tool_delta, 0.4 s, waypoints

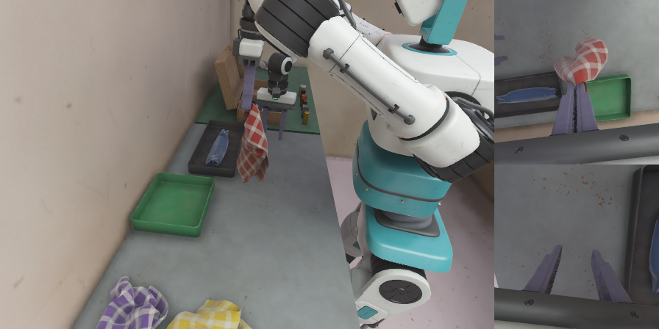R 116 512 906, 0 100 0, -96 0 29, 50. L 12 301 696, -5 100 1, -11 0 -99, 2. Base. Camera 624, 2 58 81, 100 -4 0

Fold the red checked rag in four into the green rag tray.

L500500500500500500502 B500500500
